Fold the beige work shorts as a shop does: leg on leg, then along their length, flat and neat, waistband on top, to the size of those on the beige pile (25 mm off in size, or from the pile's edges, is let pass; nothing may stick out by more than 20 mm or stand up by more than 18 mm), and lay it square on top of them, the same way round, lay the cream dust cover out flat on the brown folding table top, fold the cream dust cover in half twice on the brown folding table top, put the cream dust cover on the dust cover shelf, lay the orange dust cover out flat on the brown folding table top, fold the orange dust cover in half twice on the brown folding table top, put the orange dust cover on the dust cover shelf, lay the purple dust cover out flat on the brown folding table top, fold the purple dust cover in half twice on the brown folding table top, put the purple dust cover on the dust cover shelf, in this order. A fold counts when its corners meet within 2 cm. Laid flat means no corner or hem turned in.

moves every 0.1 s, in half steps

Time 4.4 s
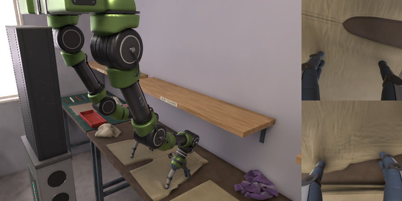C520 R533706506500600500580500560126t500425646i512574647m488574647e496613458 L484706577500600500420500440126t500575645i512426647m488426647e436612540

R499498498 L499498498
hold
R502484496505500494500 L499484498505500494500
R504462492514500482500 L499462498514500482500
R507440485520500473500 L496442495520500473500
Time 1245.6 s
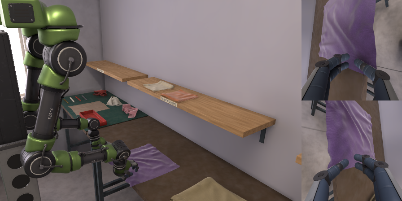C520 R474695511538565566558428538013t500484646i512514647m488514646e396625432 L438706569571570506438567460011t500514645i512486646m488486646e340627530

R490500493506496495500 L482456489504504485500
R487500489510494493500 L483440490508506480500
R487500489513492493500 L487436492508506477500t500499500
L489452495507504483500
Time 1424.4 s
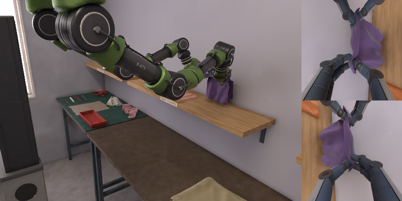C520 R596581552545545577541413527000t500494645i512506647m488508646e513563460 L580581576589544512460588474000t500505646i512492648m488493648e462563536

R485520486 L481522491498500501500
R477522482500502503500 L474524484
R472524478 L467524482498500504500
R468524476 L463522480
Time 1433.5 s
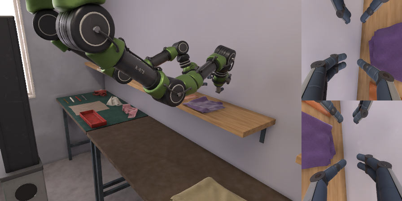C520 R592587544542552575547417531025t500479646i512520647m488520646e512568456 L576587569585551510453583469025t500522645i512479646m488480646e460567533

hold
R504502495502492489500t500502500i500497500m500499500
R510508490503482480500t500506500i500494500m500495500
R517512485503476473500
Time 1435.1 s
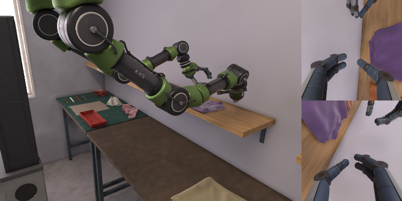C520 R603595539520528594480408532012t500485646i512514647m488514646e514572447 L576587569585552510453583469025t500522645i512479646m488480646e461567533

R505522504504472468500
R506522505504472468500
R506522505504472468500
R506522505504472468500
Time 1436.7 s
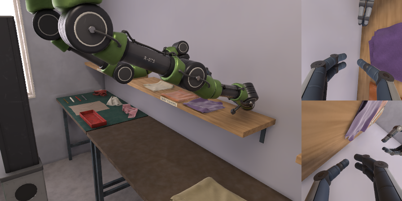C520 R606606542489521597429430507012t500485646i512514647m488514646e527551450 L576587569585551510453583469025t500522645i512479646m488480646e460567533

R488480494499518523500t500488500i500512500m500512500
R485474489498528531500t500480500i500520500m500520500
R484470485497534534500t500475500i500524500m500525500
R484468485497536537500i500519500
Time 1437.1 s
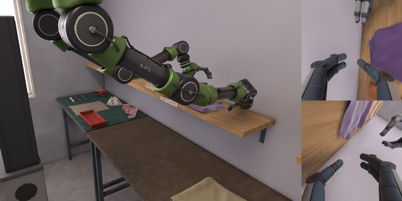C520 R605603541497521598441421516049t500466646i512532647m488532647e520565447 L576587569585552510453583469025t500522645i512479646m488480646e460567533

R485468486497536537500
R486468488497534537500
R489470488497534537500
R491470487497534537500
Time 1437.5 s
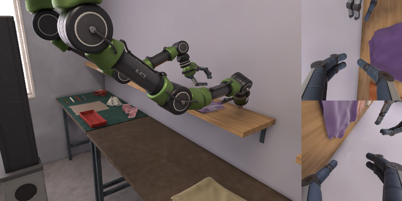C520 R604598539512524596462411526070t500456646i512543647m488542646e515572446 L576587569585551510453583469025t500522645i512479646m488480646e461567533

R491472487497536537500
R489478488497536537500
R489482488497534537500
R489488491498534538500 L496498498
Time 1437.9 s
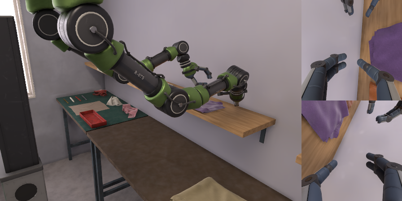C520 R603595537525529592487406533070t500456646i512543647m488542646e513574446 L576587569585551510453583469025t500522645i512479646m488480646e461567533

R490490490498534538500
R491490491497534537500
R492488489497534537500
R492488489495534538500
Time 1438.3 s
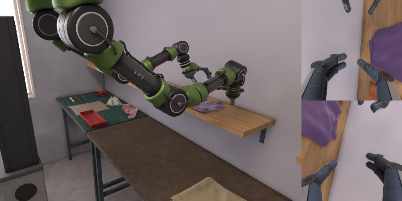C520 R602594536535536586512407534070t500456646i512543647m488542646e512573447 L576587569585552510453583469025t500522645i512479646m488480646e461567533

R492490489495534538500
R490488490497534537500
R491490491497534537500
R492494496500534534500
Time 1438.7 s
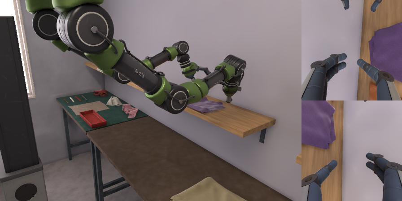C520 R602593534542546578537412531070t500456646i512543647m488542646e513571449 L576587569585551510453583469025t500522645i512479646m488480646e461567533

R494500499501536532500
R497506502501538529500
R499506506500538527500
R499508506502538526500
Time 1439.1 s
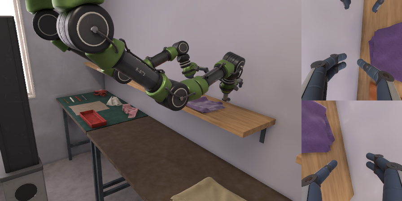C520 R602594534549553569557420521070t500456646i512543647m488542646e514569451 L576587569585552510453583469025t500522645i512479646m488480646e460567533

R499508506502538526500
R497508507503538528500
R497506507503540528500
R497506507503540528500
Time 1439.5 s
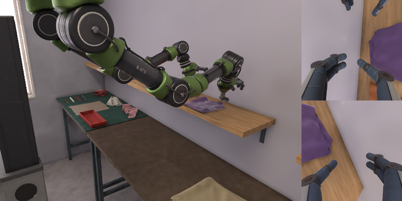C520 R602595535554560559571429507070t500456646i512543647m488542646e515567453 L576587569585551510453583469025t500522645i512479646m488480646e460567533

R498508504502540526500
R499506506502538526500
R499506506503538525500
R497510507508538524500 L499498496
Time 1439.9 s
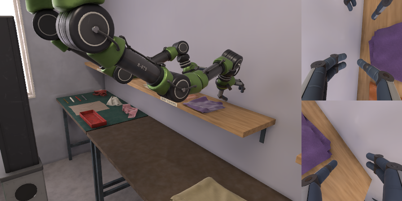C520 R602597536556567548580440490070t500456646i512543647m488542646e516563456 L576587569585551510453583469025t500522645i512479646m488480646e460567533

R497514510510540520500 L500498493
R495518514513540518500 L503498490
R495518514515540517500 L503498490
R495518514516540515500 L503498490
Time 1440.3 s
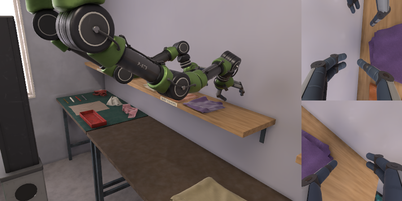C520 R602600538558571539581450469070t500456646i512543647m488542646e515562457 L577587568585551510453583469025t500522645i512479646m488480646e461567533

R495518514515540514500 L502498489
R495518514515540514500 L502498489
R495518514515540514500 L503498490
R495518514515540514500 L503498490
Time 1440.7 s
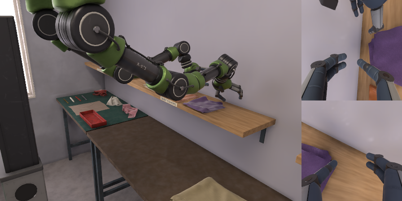C520 R602603540561573532575460448070t500456646i512543647m488542646e514563458 L577587567585552510453583469025t500522645i512479646m488480646e461567532

R495518514516538515500 L503498490
R496518515516538515500 L503498490
R498518514515538514500 L503498490
R497512510511528509500
